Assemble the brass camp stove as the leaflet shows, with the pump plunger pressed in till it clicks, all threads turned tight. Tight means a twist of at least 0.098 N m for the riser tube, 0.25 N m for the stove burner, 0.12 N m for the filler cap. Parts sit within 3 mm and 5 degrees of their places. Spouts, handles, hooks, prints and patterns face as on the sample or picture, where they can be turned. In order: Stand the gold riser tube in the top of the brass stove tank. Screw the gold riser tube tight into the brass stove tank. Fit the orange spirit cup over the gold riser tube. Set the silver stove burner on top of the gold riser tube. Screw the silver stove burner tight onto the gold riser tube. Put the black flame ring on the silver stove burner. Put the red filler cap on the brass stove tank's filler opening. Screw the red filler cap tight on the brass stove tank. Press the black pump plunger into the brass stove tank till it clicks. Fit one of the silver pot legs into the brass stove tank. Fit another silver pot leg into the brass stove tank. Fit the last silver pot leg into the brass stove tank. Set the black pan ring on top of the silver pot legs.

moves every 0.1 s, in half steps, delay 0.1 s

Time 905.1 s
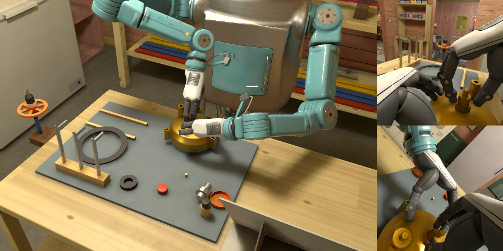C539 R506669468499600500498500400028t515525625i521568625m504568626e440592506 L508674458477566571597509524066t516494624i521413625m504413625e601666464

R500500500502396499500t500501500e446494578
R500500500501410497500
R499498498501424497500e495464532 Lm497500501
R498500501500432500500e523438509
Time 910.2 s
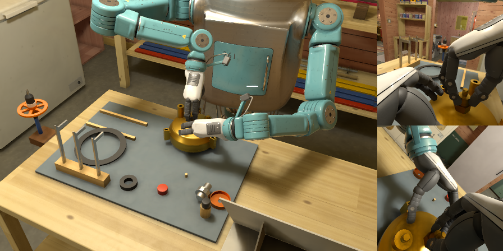C539 R507669467501600500444500417012t516533624i521558625m504561626e450602494 L508674458476566571597509523066t516494624i521413625m504412625e601666465

R496500501501590502500e586440460
R497500502499548503500
R497500502499516503500
R497500502501502502500 Lm498503500
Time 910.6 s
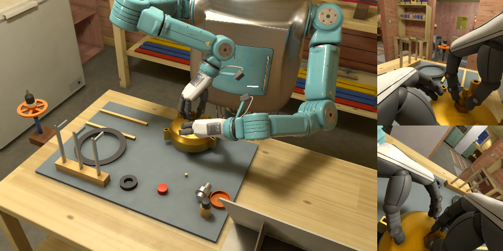C539 R506669467500600499415500447012t516532624i521558625m504561626e461594488 L508674458476566571597509524067t516495624i521413625m505412626e601667465

hold
Rt499509497i499493498m500495498 Lt494501500
R497500502500496500500t500503499i500497499m500498499
R498500501500492500500t500499500i500501500m500501500
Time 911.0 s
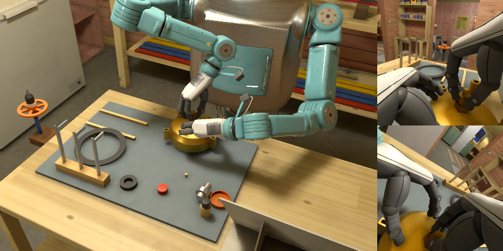C539 R506669467500600499415500447013t517532624i521558625m504561626e461594488 L508674458476566571597509524067t516494624i521413625m505412626e601667465

R498500501501490502500t500499500 Lm497503500
R498502501501486502500t500498500i500502500m500502500
R498502501501468502500t499498500i500502500m500503500
R499500503500444500500t499495500i500506500m500506500e466488525
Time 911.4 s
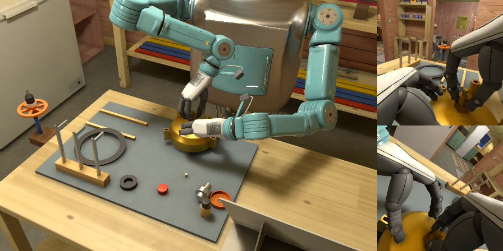C539 R506669467500600500426499433018t517529624i522561625m504564626e459594490 L508674458476566571597510523067t515495624i521413625m504413625e601667465

R498500501502422499500i499508500m500507500 Lt495500500
R498500501502408499500t499497500m500503500e424488559
R499500503500402500500t499500500i500503500
R499500503500400500500m500499500e415500582
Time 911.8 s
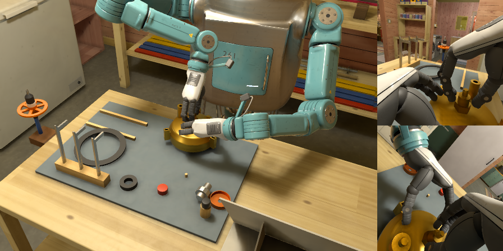C539 R506669468500600500474500403027t516526624i521568625m504568626e446592501 L508674458476566571597509523067t515495625i521413625m504413625e601666465

R499500503500398500500
R498500501500400500500e443494580
R498500501500404500500
R498502501502408499500e492462539 Lt495499499m499503500
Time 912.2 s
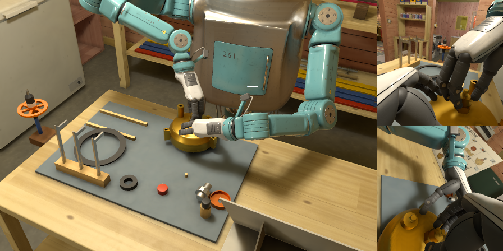C539 R506669469499600500552501415026t516527624i521568625m504568626e434591516 L508674458476566571597509523067t515495625i521413625m504413625e601667464

R499500498501424497500e520438513
R499498496499444498500
R499498496500456500500e520470494 Lt496498500
R499498496500460500500 Lm498503500
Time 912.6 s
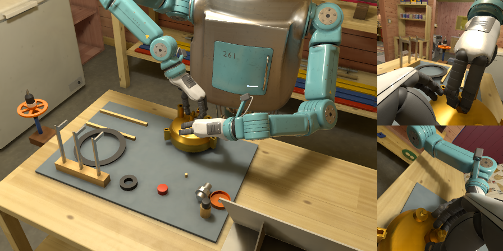C539 R506669469499600500579501439026t516527624i521568625m504568626e438580517 L509674458476566571597509524067t516494624i521413625m504412625e601666465

R500500500499460498500e468566502
R498502501500446500500e456596502
R497502502500428500500e471604488 Le503502501
R497500499502414499500
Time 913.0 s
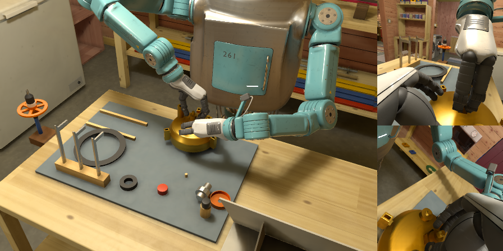C539 R505669469499600500596501474026t516527624i521568625m504568626e431597517 L509674458476566571597509523067t516495624i521413625m504413625e601666464

R499500498500406500500
R500500500500416500500 Lt496497499
R500500500500450500500
hold
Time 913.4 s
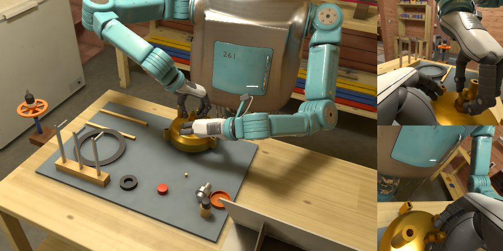C539 R505668469500600500596500527026t516527624i521568625m504568626e435605508 L509674458476566571597509523067t516495624i521413625m504412625e601666464

hold
R499502498 Lt496497500
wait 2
R500502500500504500500t500504500i500496500m500495500 Lt495496501
R500502500500510500500t500505500i500495500m500494500e495492508
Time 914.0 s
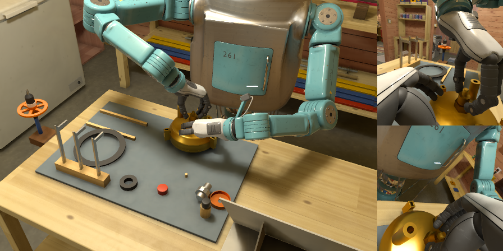C539 R505669469500600500596500528026t516527624i521568625m504568626e435605508 L509674458476566571597510523067t516495624i521413625m504412625e602666464

R499500498500522500500i500495500m500494500e491486515
R501500497500536500500t499504500i500495500m500494499
R501502497500562500500t499504500i500495500m500499499
R499502496500584500500t500499500i500495500e479460545
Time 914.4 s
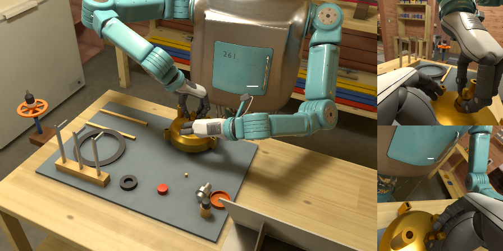C539 R506669469499600500600501500016t515531625i521561626m504563626e432602513 L509674458477566571597509523066t516494625i521413625m504412625e601666464

R499502496500584500500t500501500i500498500m500498499e492442536
R501500497499568498500t501505499i499496499m500495499e507434522
R499502496499556498500t501511497i499493497m500494498 Lt496497499
R499502498500554500500t501514496i499491497m500494498e513456506 Lm499505501
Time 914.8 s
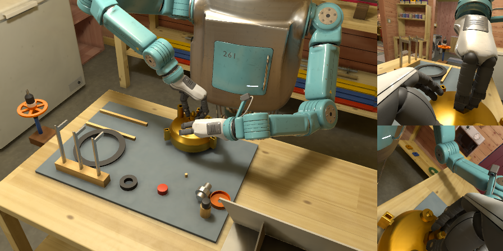C539 R506669468500600500589500455015t516532625i521560626m504562626e433590518 L509674458477566571597509523066t515494625i521413625m504412625e601666464

R500502500501556502500i499492497e498502504
R499502498501562502500e481546503
R498502497500568500500e478570495
R498502497499564498500m501493497e488564489 Lm498505500e501504502
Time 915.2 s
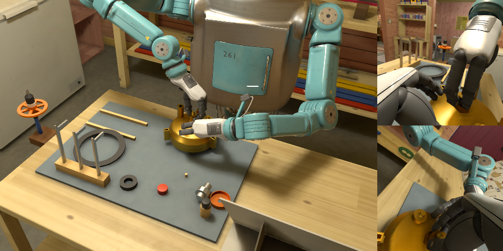C539 R506669468499600500558501419013t515533624i521559625m504563626e431596518 L509674458476566571597510524066t515494624i521413625m504412626e602666465

R498500497499542498500
R498500497
Lm498505499
hold
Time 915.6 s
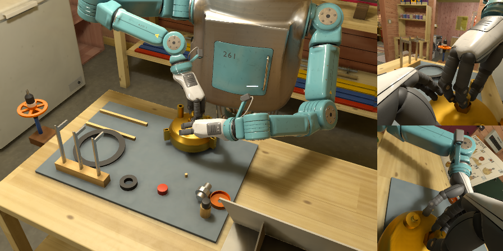C539 R506669468500600499542500409013t515533624i521559625m504562626e430600517 L509674458476566571597510524066t515494624i521413625m504412625e601666465

Rt501512496
R498500497500498500500t500506498i500497499m500497499 Lm498506500
R498500497500494500500t500499500i500501500m500501500 Lm498506500
R496500498500492500500 Lt496498500
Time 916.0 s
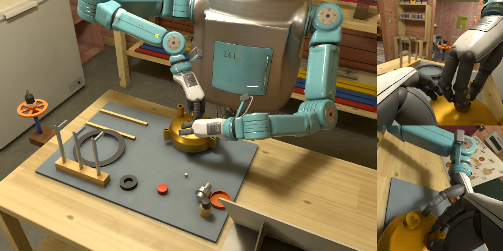C539 R506669468500600499544499410015t515532624i521560625m504562626e430600517 L509674458476566571597509523066t515493624i521413625m504412625e601666464

R496502498500490500500t500499500i500502500m500502500
R497504499501476502500t500498500i500502500m500503500
R497506499503452501500t500497500i500503500m500504500
R497506499503438501500t500491500i500511500m500508500e501476509 Lm498507500e502504503
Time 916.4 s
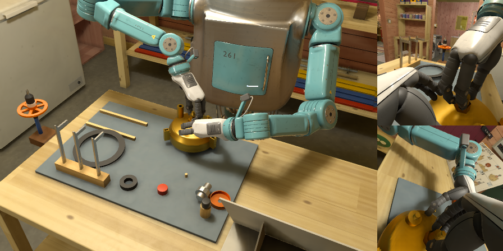C539 R506670468500600501565501424021t515529625i521563626m504566626e429599519 L509674458476566571597510523066t515494624i521413625m504412625e601666464

R499504498500434500500t500491500i499514500m500508500
R498504497500434500500i499513500e500510493
R498506497499432498500i500504500m500502500e493548493 Lm499506500
R497508499499428498500i500498500e498568482
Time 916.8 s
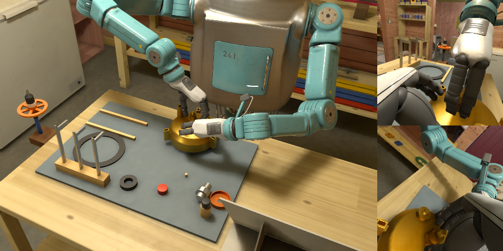C539 R506670468499600500590501457039t515521625i521576626m504573626e429601518 L508674458476566571597510524066t515494624i521413625m504412625e601666465

R498508501500420500500
R500506500500414500500
R500504500499426498500
R500502500499460498500
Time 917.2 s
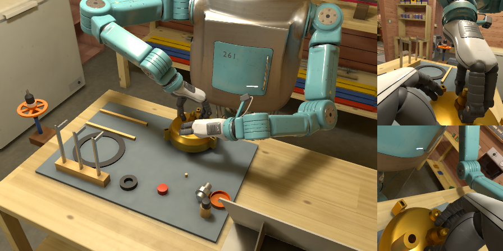C539 R505672468500600500599500515038t515521625i521573626m504573626e432610511 L509674458476566571597510524066t516494624i521413625m504412625e601667465

R499502498500488500500
hold
hold
R500500500500502500500t500503500i500497500m500497500 L503516501t496497501
R500500500500504500500t500506500i500494500m500494500 L503518501
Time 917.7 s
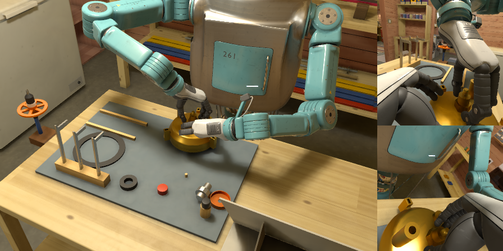C539 R505672468500600500599500517037t515521625i521572626m504572626e433611510 L509674458476566571597510524066t516494624i521413625m504413625e601667465

R499500498500506500500
R499502498500506500500t500505500i500494500m500494500 Lt495497500
R499502498500506500500t500505500i500494500m500494500
R499500498500512500500t500505500i500494500m500494500 Lm497506499
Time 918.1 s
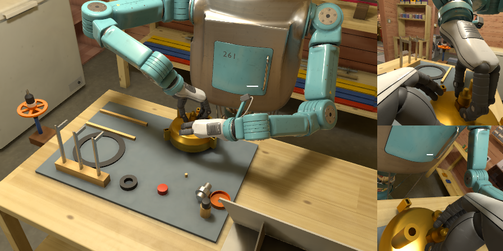C539 R505672468500600500599500513024t515527625i521566626m504565626e433611511 L509674458476566571597509523066t517494625i521413625m505413625e601666464

R499500498501542502500t500500499i500499500e486480523 Lt494497499
R499502498501566502500t500508498i500494498m500497498
R499502498500552500500t502515495i500490496m500495497
R498500497499522498500t502520494i499486495m500493496
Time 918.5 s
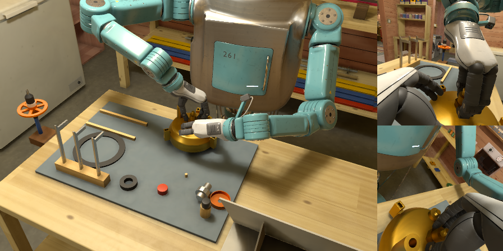C539 R506672468500600501598501480020t514529624i522564625m504565626e430607516 L509674458476566571597510523066t516494625i521413625m504412625e601667465

Rm500492497 Lm498507500
hold
Lm498506501
R499500496498516501500t503518495 Lt494497499
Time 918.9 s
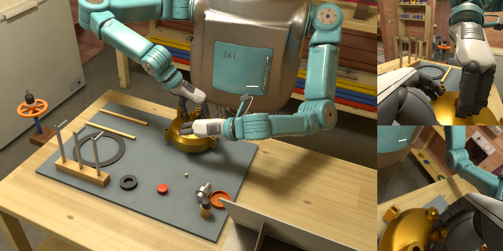C539 R506672468500600500598500478019t514530624i521563625m504564626e429607517 L509674458476566571597510523066t516494625i521413625m504413625e601667465

R499500496498542501500
R499500496500546500500e494474516
R498500497499526498500
Lm498507500
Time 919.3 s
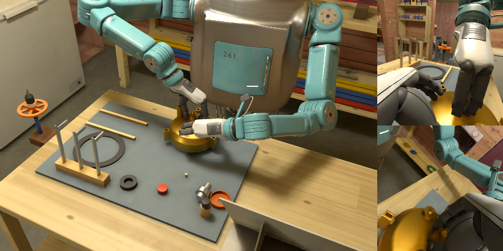C539 R506672468500600500589500455019t514530624i521563625m504564626e429603519 L509674458476566571597510524066t516494624i521413625m504412625e601667465

R497500495500502500500
Rt505518494m501492496
hold
R498500497500504500500
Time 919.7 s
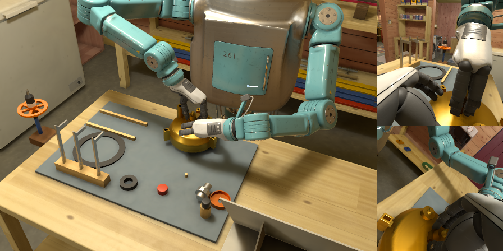C539 R506672468500600500589500455019t514530624i521563625m504564625e429603519 L509674458476566571597510524066t516494624i521413625m504412625e601667465

R498500497500528500500 Lt494497500
R498500497500548500500
R499500496498538501500
hold
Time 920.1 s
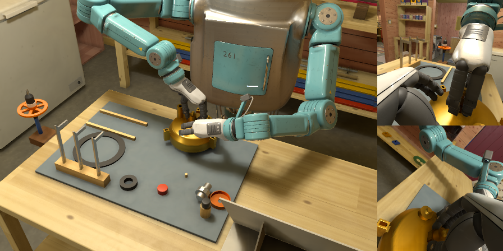C539 R506672468500600500577500436019t511530624i522562625m505565625e429602520 L509674458476566571597510524066t515494624i521413625m504412625e601666465

R497498495500506500500t509518495i499489497m500490497
hold
hold
Rt505510498i499495498m500495498 L503508501t495501500i500497500m498505500
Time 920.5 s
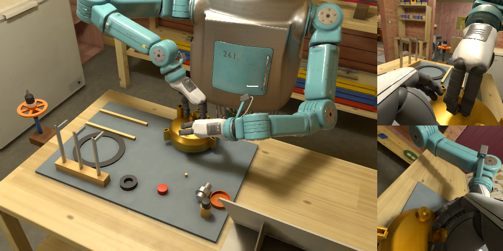C539 R506672468500600500576500435019t512529624i522562625m505565626e429602520 L508674458476566571597510523066t515494624i521413625m504412625e601666465

R497500495498504501500t500501500i500500499m500500499 L503496501m498504500
Rt500499500i500501500m500501500 L507480496t495503501
R496498498500502500500t500499500i500502500m500502500 L515460486498500497500t499503501m500503500
R496490498500500500500t501498500i499502500m500502500 L526444471493500497500t503502500m501497500
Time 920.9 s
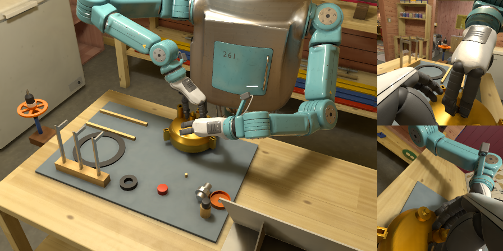C539 R506672468500600500575500434022t511528624i522563625m505566626e428602520 L510671457477567571597508524068t511496625i521410625m502415626e602665463

R498480497500498500500t501498500i499503500m500503500 L539436460488500496500t504501500m502495500
R498464497t502493500i499509500m500507499 L556436461480500494500m502495500
R499456498t503494500i499509500m500506500e501472509 L561442470473500491500t502500500m501497500e524478482
R501470502t503495500i500507500 L541464483481500493500e527474480
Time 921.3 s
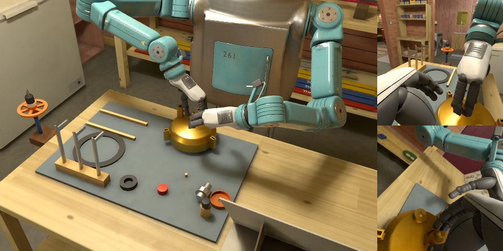C539 R506665468500600500575500434035t513522624i521571625m505573625e428599521 L521657449480577560597507523072t514497625i521410625m504410626e607658457

Ri500502500 L514488496
Rm499500500
hold
hold
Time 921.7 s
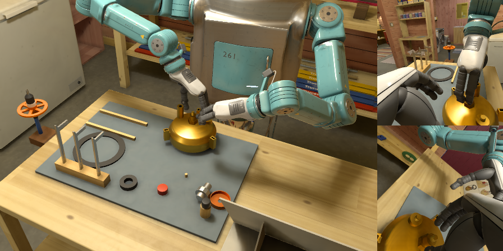C539 R506664468500600500575500434039t514520624i521574625m504574626e429598522 L522655448481579558597507522071t515496625i521410625m504410626e609655455

Rt501494500i500505500m500505500 L537482509481500493500
R499498498t501489500i500511500m500511500 L572464520461500487500
R503482493t500484500i500516500m500516500 L590454532452500486500
R506466487500502500500t500482500i500518500m500517499 L588452540455500486500
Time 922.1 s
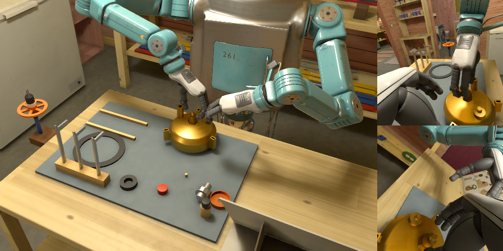C539 R506663468500600500575500434052t515514624i521581625m504581626e429597522 L532651450486589543598505521071t515496625i521410625m504410626e619651453

R508470468500506500500 L588452540460500486500
R512484449500508500500m500507500 L590454535462502486500
R517502427500508500500 L584464526465502487500
R520514410498510501500e543498434 L574474518471500488500
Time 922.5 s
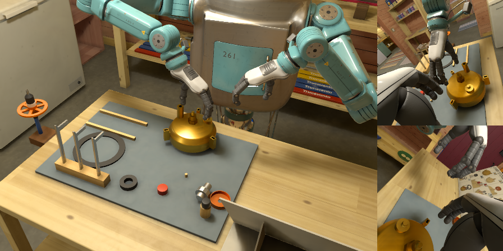C539 R508658460500600500573500431082t515498624i521596625m504595625e433595515 L551642457495599514598502520071t515496625i521410625m504410626e632643452

R521524405498510501500e548506431 L554486510480500491500
R521530405500510500500e550512434 L534494504488500496500e531480504
R519538404500510500500e551522436 L516500502e518486502
R521538405497512499500e553524442 L504498499499500498500
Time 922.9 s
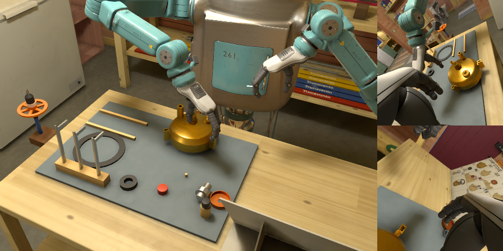C539 R513665437500600501567501426083t515498624i521596625m504596626e444597500 L562639459500600500598500521071t515496625i521410625m504410626e639638452

R523540406497510499500
R523542406498510501500
R524544408498510501500
R525542410497512499500
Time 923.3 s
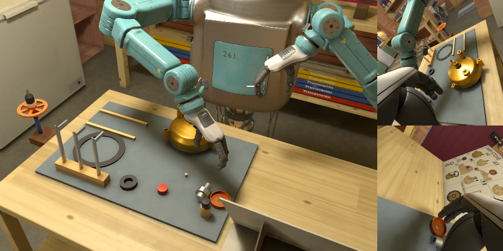C539 R517672420500600501562501421083t515498624i521596625m504596626e457606488 L562639459500600500598500520071t515496625i521410625m504410626e639638452

R522538421497510499500
R517534434498508501500
R511524455498506501500
R506516472
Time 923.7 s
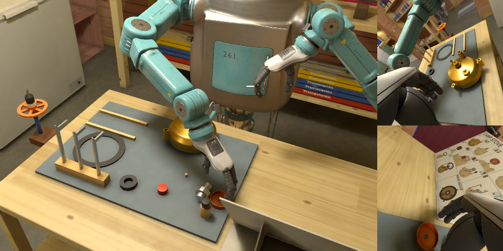C539 R522680404500600501556501417083t515498624i521596625m504596626e470615482 L562639459500600500598500520071t515496625i521410625m504410626e639638452

R504506488497502499500
hold
R499500498
hold
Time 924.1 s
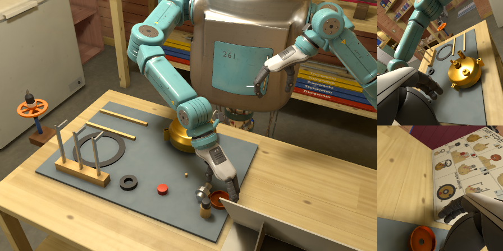C539 R522681402500600500555500417083t515498624i521596625m504596626e471616481 L562639459500600500598500520071t515496625i521410625m504410626e639638452

hold
R504512502t500506500i500495500m500496500e505500497
R507524503e508504497
R507532503t500506500i500495500m500495500
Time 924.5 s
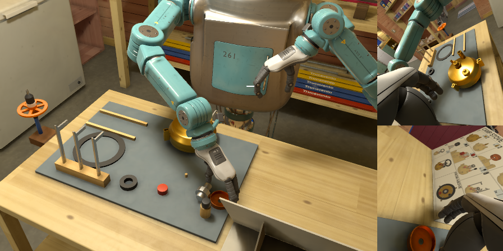C539 R522682403500600500555500417079t515500624i521593625m504594626e472616481 L562639459500600500598500520071t515496625i521410625m504410626e639638452

R502534503t500506500i500495500m500495500
R498530501500502500500t500507500i500495500m500495500
R498536501502504499500i500495500m500495500
R498536501502500499500i500495500m500495500
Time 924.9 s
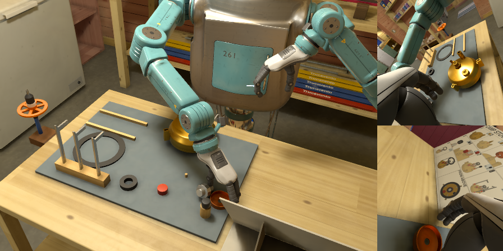C539 R523685403499600501554501416072t513501624i521586625m504588626e473617481 L562639459500600500598500520071t515496625i521410625m504410626e639638453

Ri500495500m500495500
R499534498t502508501i500495500m500495500
R501530497494500494500t502503501i500495500m500495500
Ri500495500m500495500
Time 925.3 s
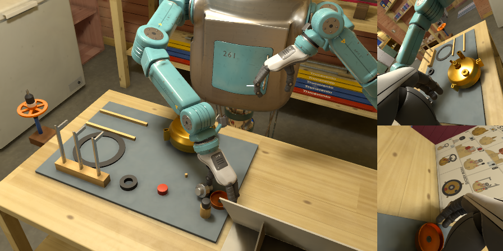C539 R523686403498600502554503416070t513496624i521581625m504582626e474618480 L562639459500600500598500520071t515496625i521410625m504410626e639638453

R501526497494496494500t502503501i500495500m500495500
Rt502504501i500495500m500494500
Rt502504501i500495500m500494500
Rt501504501i500495500m500494500
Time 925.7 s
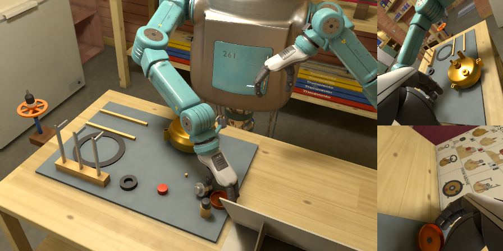C539 R523686403498600502555502417068t514493623i521575625m504576626e474618480 L562639459500600500598500520071t515496625i521410625m504410626e639638452

Ri500495500m500494500
Ri500495500m500494500
Ri500495500m500494500
Rt501504501i500495500m500494500
